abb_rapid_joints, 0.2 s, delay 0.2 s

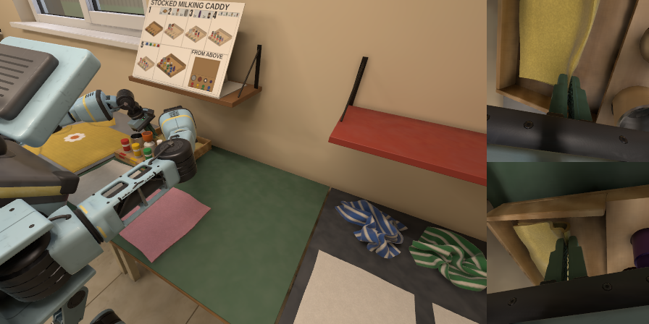R joints 130 8 -97 59 -92 66 -40, 713 -21 53, 36 17 -92, -93 0 -36, 4. L joints 118 29 -73 70 -105 78 -54, 716 187 56, 36 -18 -92, -93 1 -37, 4. Torso joints 286. Base. Camera 58 -664 607, 73 38 -57, 50 -87 5
T_ROB_R: MoveAbsJ [130.5,8.5,-96.9,58.6,-92.0,66.4,-39.8], vmax, fine, tool0;
T_ROB_R: g_MoveTo 4.0;
T_ROB_L: MoveAbsJ [117.8,29.5,-72.8,70.0,-105.2,77.7,-54.1], vmax, fine, tool0;
T_ROB_L: g_MoveTo 4.0;
Set_torso [285.7];
Set_base [0.0,0.0,0.0];

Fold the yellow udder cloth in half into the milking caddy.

T_ROB_R: MoveAbsJ [129.4,6.7,-95.8,54.2,-88.3,70.4,-43.2], vmax, fine, tool0;
T_ROB_R: g_MoveTo 0.9;
T_ROB_L: MoveAbsJ [117.9,27.9,-72.8,66.7,-102.4,81.0,-55.5], vmax, fine, tool0;
T_ROB_L: g_MoveTo 0.7;
